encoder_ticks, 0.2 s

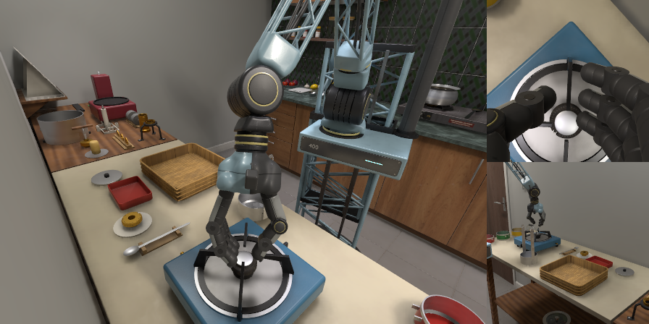R joints -2 24 -7 115 40 26 21, 734 25 186, 36 22 -91, 52 -85 1, 24, tips 0 -25 176, 30 22 178, 0 22 178, -30 22 178. Torso joints 504. Camera 1006 203 534, -73 -50 -47, -58 82 3
2026,2316,1973,3359,2503,2343,2284,24,0,-25,176,30,22,178,0,22,178,-30,22,178,504

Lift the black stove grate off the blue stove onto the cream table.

1975,2334,1930,3338,2451,2354,2351,19,0,-22,176,30,21,178,0,21,178,-30,21,178,504
